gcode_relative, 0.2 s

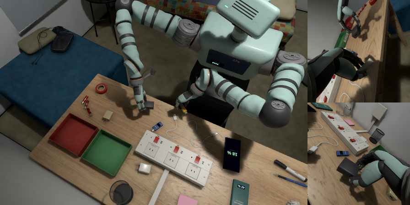R 458 -279 69, -9 24 -97, 94 33 0, 30, tips 13 18 104, 20 61 105, 5 60 105. L 376 -111 61, 6 6 -100, -75 66 -1, 13, tips 13 -28 105, 21 -53 105, 6 -53 105. Camera 856 -23 881, -45 -23 -86, -46 89 0

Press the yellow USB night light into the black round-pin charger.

T1 G91 G1 X12.7 Y21.8 Z3.0 A0.0 B-0.6 C5.9 S15.2
T2 G91 G1 X2.4 Y3.1 Z3.1 A0.5 B-0.9 C-8.0 S0.6
